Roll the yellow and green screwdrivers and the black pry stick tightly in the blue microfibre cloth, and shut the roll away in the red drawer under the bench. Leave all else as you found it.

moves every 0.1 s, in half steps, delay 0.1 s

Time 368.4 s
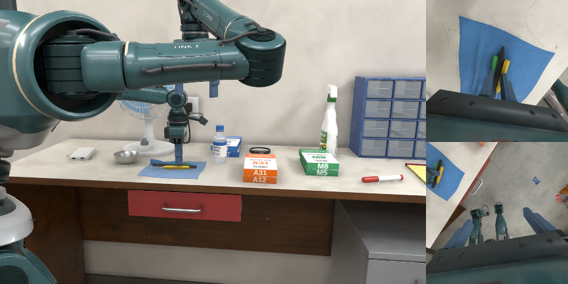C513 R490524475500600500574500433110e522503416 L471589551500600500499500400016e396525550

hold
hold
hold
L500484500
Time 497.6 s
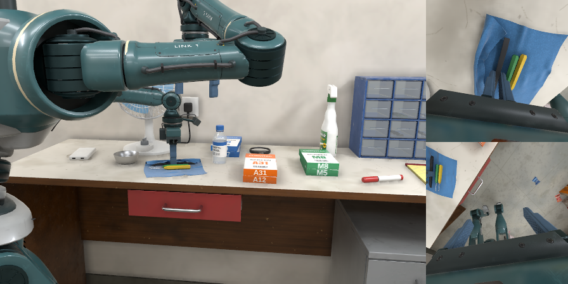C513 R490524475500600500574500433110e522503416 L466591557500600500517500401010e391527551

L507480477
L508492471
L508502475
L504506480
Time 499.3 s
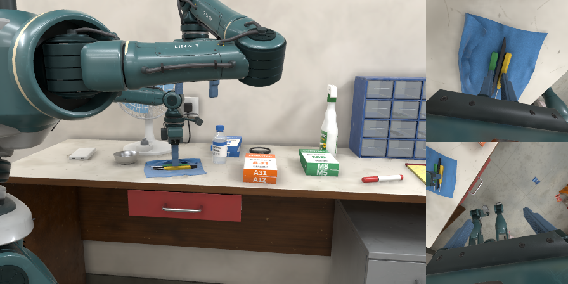C513 R490524475500600500574500433110e522503416 L468590549500600500517500401018e393527550

L502474482
L504484464
L507492450
L508500446500500500503e513496495
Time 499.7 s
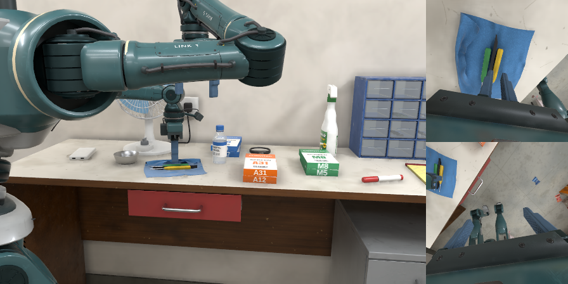C513 R490524475500600500574500433110e522503416 L468586545500600500517500401018e393525551

L507506448e514500493
L508510455
L506514462
L504512472
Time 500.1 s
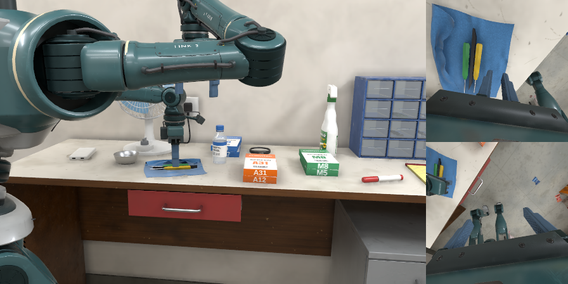C513 R490524475500600500574500433110e522503416 L470586534500600500517500401021e396526549

L501506484
hold
hold
hold
L498512500
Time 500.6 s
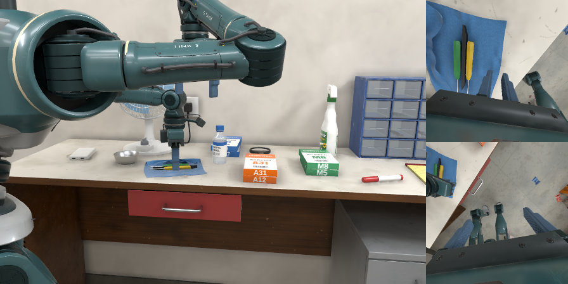C513 R490524475500600500574500433110e522503416 L470588530500600500517500401021e397527548

L497522497
L497524497502500500500
L498518500
L500516500
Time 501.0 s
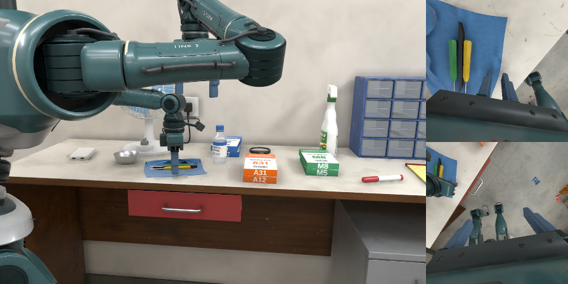C513 R490524475500600500574500433110e522503416 L470591530500600500517500401021e397529548

L500514500
hold
hold
L498504500500500500495
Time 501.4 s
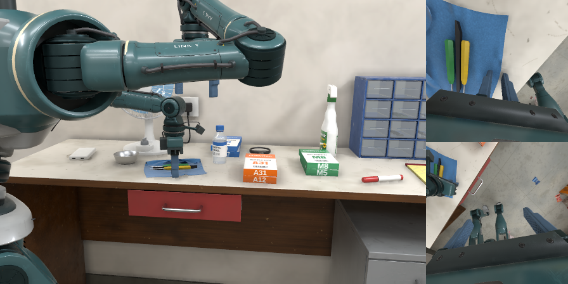C513 R490524475500600500574500433110e522503416 L470594530500600501517501401021e397530547

hold
hold
L500504498500500500495
hold
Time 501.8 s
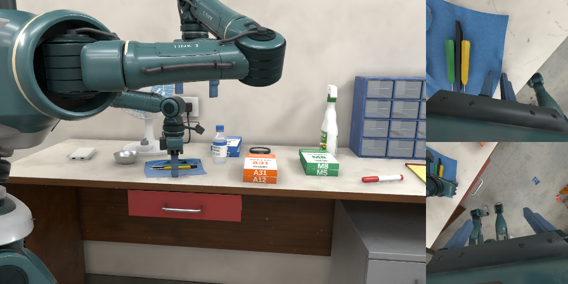C513 R490524475500600500574500433110e522503416 L470594530500600501517501401012e397530547

L498504498498500500497
hold
L498504500500500502497
hold
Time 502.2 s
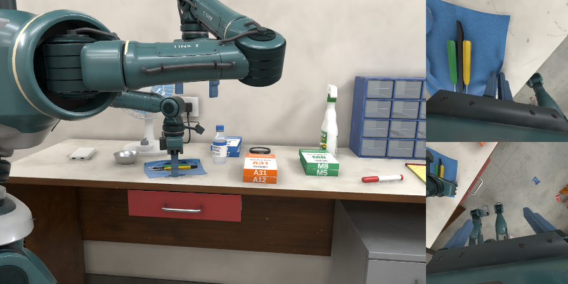C513 R490524475500600500574500433110e522503416 L470594530501600501517501401006e397530547

hold
hold
hold
L499490506
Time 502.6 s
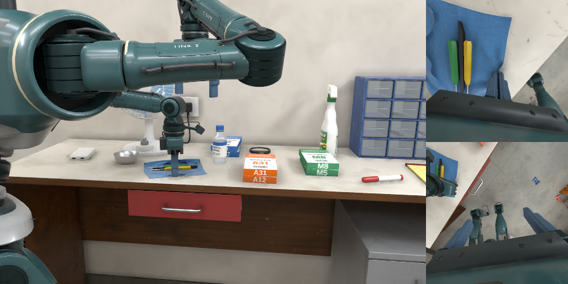C513 R490524475500600500574500433110e522503416 L470594530500600501517501401002e397530547

L497474512498500500500
L497464516
L496462518496500499500
L497464524494500499500
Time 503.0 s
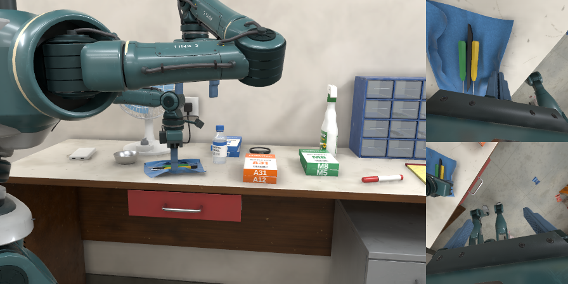C513 R490524475500600500574500433110e522503416 L469588532500600500517500401002e396528549

L496466530490500498500
L494472536488500497500
L493478539486500499500
L493488539484500499500
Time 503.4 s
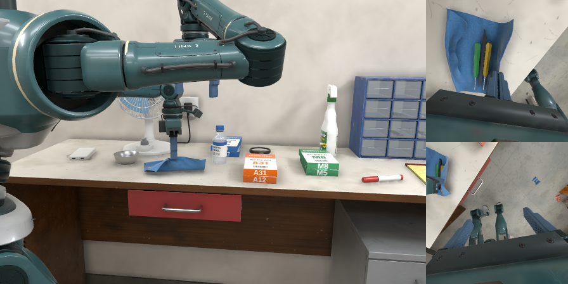C513 R490524475500600500574500433110e522503416 L468581539502600492517492402002e392525551

L493496541484500497500
L493504541484500497500
L493510539482500496500
L494520536484500499500
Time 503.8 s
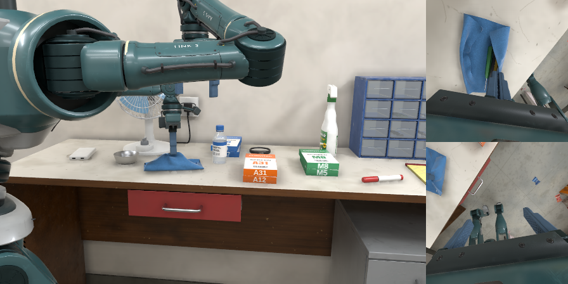C513 R490524475500600500574500433110e522503416 L467581548504598480517480403002e389526552

L496524528486500499500
L498524520488500497500
L497524516490500498500
L497524512492500498500
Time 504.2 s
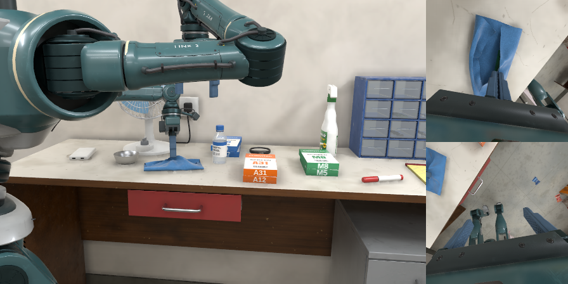C513 R490524475500600500574500433110e522503416 L466586554505595470516469406002e390528551

L498520508494500499500e505502497
L499512504
hold
hold
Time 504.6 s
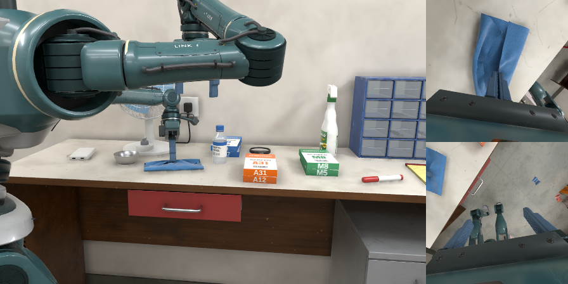C513 R490524475500600500574500433110e522503416 L465589555506594466516466407002e391529551

hold
L500500502500500500526
hold
hold
hold
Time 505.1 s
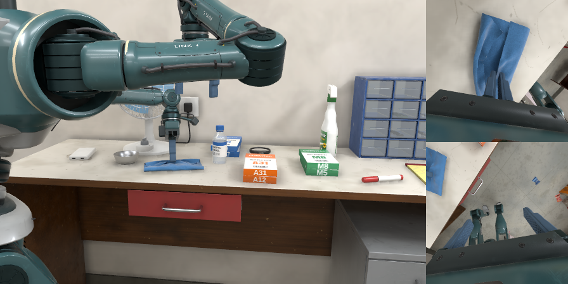C513 R490524475500600500574500433110e522503416 L465589555506594466516466407007e391529551

hold
hold
L500500500508500502500
L502498502520500502500
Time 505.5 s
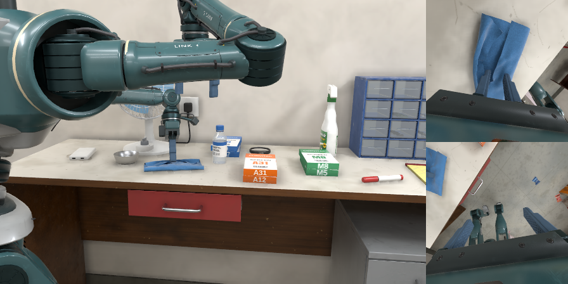C513 R490524475500600500574500433110e522503416 L465589555506594466516466407028e391529551

L501496506530500504500
L499494506534500505500
L499496506534500505500
L498498510536500506500
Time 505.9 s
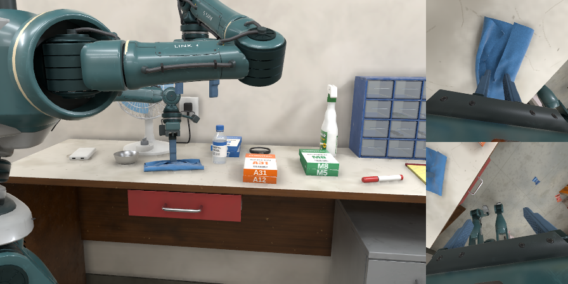C513 R490524475500600500574500433110e522503416 L465589556503599485516485403028e390527552

L497500512535500508500
L497500514534500505500
L499504512528500504500
L498508508518500504500
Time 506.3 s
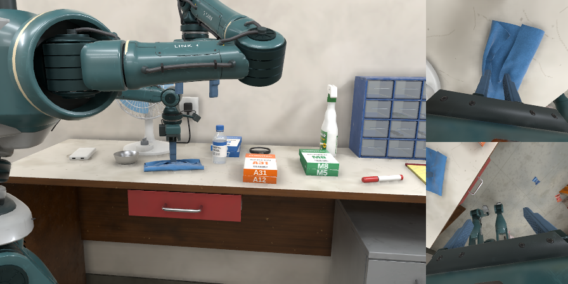C513 R490524475500600500574500433110e522503416 L465588559498599512517512402028e391524552

L500512502510500502500
L500516502
L500514500
hold
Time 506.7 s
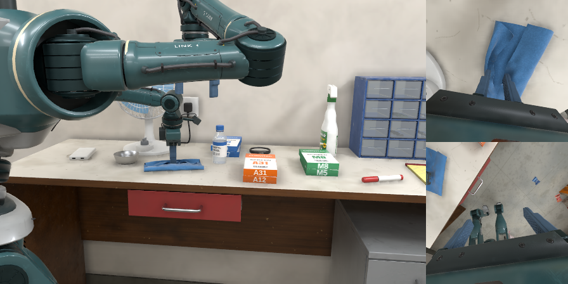C513 R490524475500600500574500433110e522503416 L465591560497598521516521404028e392525551

L500502500
hold
hold
L499502504492500500500
L498502508484500499495
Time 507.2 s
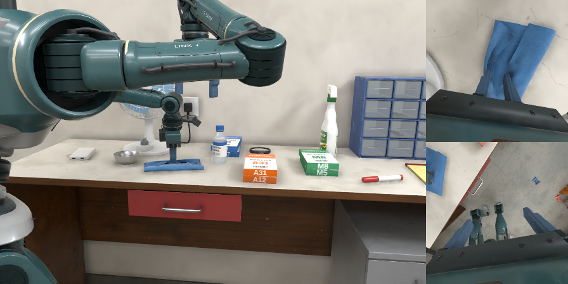C513 R490524475500600500574500433110e522503416 L465592560497598520516520403028e392525551

L497504512484500497500
L498504510490500498495
L498502510494500499500
L500502508494500499495
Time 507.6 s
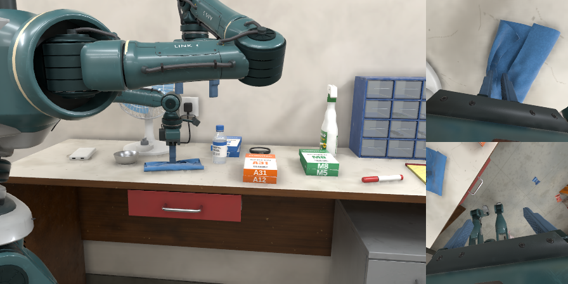C513 R490524475500600500574500433110e522503416 L464592562498599510517510402019e391526551

L498502508492500498500
L499502506492500498500
L499502504
hold
